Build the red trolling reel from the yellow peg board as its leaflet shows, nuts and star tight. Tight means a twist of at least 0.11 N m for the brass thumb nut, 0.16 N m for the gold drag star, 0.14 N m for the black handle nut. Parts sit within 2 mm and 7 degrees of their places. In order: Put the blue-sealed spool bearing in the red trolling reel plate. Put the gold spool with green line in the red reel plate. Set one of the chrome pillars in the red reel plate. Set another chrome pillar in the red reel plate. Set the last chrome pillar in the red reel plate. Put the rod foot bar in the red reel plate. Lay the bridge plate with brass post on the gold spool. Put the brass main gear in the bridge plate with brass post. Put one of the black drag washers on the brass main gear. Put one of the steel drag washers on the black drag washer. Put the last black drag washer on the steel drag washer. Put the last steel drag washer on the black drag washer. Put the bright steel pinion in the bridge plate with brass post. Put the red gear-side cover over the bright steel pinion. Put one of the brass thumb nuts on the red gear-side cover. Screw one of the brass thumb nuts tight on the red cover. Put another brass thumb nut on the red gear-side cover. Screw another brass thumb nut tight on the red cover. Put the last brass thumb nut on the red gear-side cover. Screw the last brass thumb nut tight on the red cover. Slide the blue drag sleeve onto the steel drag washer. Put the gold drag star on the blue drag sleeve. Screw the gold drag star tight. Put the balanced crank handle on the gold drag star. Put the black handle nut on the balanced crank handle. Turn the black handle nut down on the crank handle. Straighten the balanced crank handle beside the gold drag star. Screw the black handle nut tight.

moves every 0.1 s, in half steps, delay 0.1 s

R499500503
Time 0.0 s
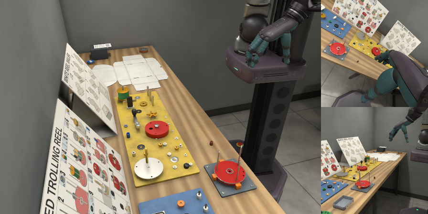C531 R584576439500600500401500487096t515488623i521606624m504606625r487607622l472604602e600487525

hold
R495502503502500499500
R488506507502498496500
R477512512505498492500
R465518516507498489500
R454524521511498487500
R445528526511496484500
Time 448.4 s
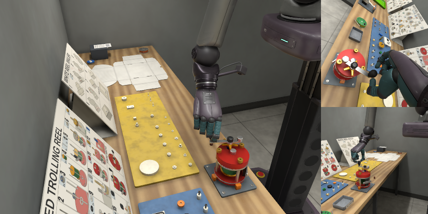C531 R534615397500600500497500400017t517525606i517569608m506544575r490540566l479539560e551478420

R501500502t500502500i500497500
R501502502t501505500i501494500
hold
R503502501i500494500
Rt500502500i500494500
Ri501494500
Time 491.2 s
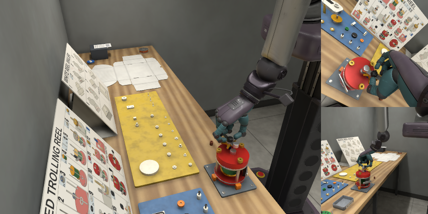C531 R547620398500600500405500469013t518527607i518566608m507543571r490541561l478540556e574482396

Rr500500502l500500502
Rm500500501r500500502
Rr500500502l501500501
R501500502500498500500l501500501
R501500502500490500500r500499501
R501500502500478500500r500499501
R501498502500464500500
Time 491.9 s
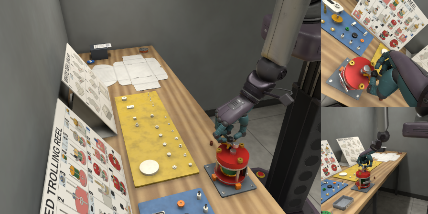C531 R547621397500600500405500467013t518527607i518566608m507543574r490541565l479540559e574482396

R501498502498452501500e465504519
R501498502498442501500
R503498501498436501500
R501498502500434500500
R501498502500436500500
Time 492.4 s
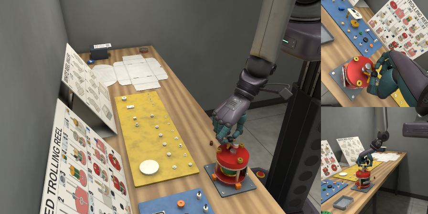C531 R547621397500600500421500438013t518527607i518566608m507543574r490540566l479540559e567483400

R501498502499440498500
R503500501499448498500
R501500502500458500500
R501498502498470501500
hold
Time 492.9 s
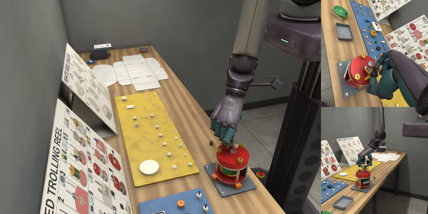C531 R547621397500600500452500412013t518527607i518566608m507543574r490540566l479540559e558483407

hold
hold
hold
Rt499505500i500495500
hold
Rt500504500i500495500
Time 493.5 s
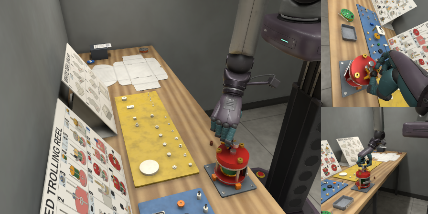C531 R547620397500600500459500409011t518528607i518565608m507543574r490540566l479540559e557483408

Rt500498500i500495500
Ri500495500
Rt500500499i500499499
Rt501511495i502491494m500500498r500500498l500500499
Rt503520490i504484489m500500497r500500497l500500497
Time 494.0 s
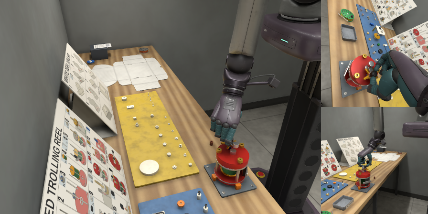C531 R547620397500600500459500409007t517529606i518560608m507543574r490540566l479540559e557483408

Rt503523487i505480486m500500497
Rm500500497r500500497l501501498
R503500501500504500500t503524487i505478485m500500497r500500497l501501498
R503500501500516500500i505477484m500500497l501501498
R501500502500528500500t502523486m500500497r500500497l500500498
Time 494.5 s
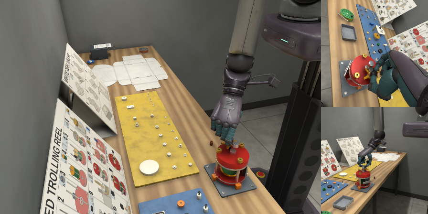C531 R547620397500600500458500409005t518532607i518560608m507543569r490540561l479541555e557483408

R501502502500538500500
R502502503500542500500t503523485m500500497r500501497l500500498e528504469
R502502503500544500500
R502502503500544500500
R503502501500544500500m500501498r500501499l500501498
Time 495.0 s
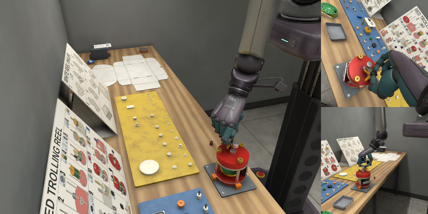C531 R547620397500600500436500423005t517532607i519560608m507543565r490541558l478541552e561483404

R503502501500544500500
R503502501500542500500
R503502501500542500500m500501499r500501499
R503502501500544500500
R503502501500544500500
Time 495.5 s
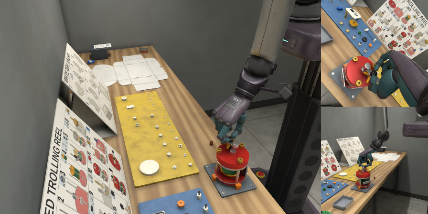C531 R547620397500600500416500446005t517532607i519560608m507545563r490542556l478542551e567483400

R503502501500544500500
R503502501500540500500
hold
R503502501500514500500
hold
